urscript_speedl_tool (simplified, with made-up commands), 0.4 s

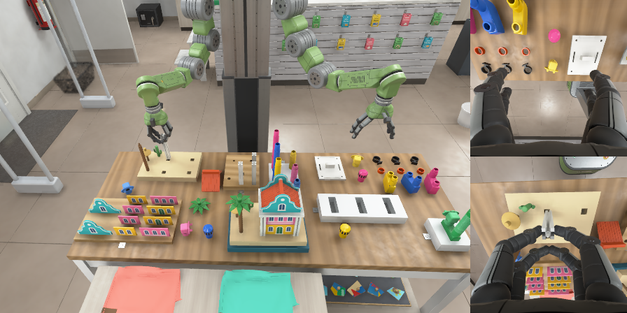R -357 818 1015, 1 100 -2, 100 -1 -6, 12, tips 19 -14 146, 18 14 146, -18 6 143, -18 -5 143. L 530 784 965, 0 100 0, -100 0 7, 126, tips 18 74 147, 18 -74 147, -18 -74 147, -18 74 147. Base. Camera 986, -3 68 73, 100 4 0

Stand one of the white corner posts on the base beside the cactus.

right: speedl(in_tool([0.003, -0.008, 0.003, 0.00, 0.00, 0.00]), a=5)
right: rq_move(255)
right: set_thumb([0.000, 0.000, 0.000])
right: set_index([0.000, 0.000, 0.000])
right: set_middle([0.000, 0.000, 0.000])
right: set_ring([0.000, 0.000, 0.000])
left: speedl(in_tool([0.000, -0.001, 0.001, 0.00, 0.00, 0.00]), a=5)
left: rq_move(0)
left: set_thumb([0.000, 0.000, 0.000])
left: set_index([0.000, 0.000, 0.000])
left: set_middle([0.000, 0.000, 0.000])
left: set_ring([0.000, 0.000, 0.000])
set_base([0.000, 0.000, 0.000])
